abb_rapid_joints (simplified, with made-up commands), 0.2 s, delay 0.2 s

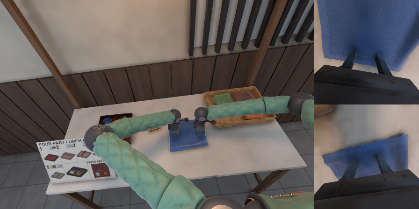R joints 71 15 -101 91 -110 75 -7, 697 126 819, 0 0 -100, -100 4 0, 56. L joints 81 51 -113 104 75 -62 -35, 704 296 820, 0 0 -100, -100 4 0, 55. Torso joints 799. Base. Camera 46 353 1878, 67 4 -74, -6 -99 -10
T_ROB_R: MoveAbsJ [71.3,14.8,-100.7,91.1,-109.5,75.4,-7.1], v10, fine, tool0;
T_ROB_R: g_MoveTo 55.6;
T_ROB_L: MoveAbsJ [81.0,51.2,-113.3,104.1,75.2,-62.3,-34.6], v10, fine, tool0;
T_ROB_L: g_MoveTo 54.8;
Set_torso [798.7];
Set_base [0.0,0.0,0.0];

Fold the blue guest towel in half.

T_ROB_R: MoveAbsJ [71.2,14.7,-100.7,91.0,-109.7,75.2,-7.1], v10, fine, tool0;
T_ROB_L: MoveAbsJ [81.2,51.1,-113.8,103.9,75.2,-61.9,-34.6], v10, fine, tool0;
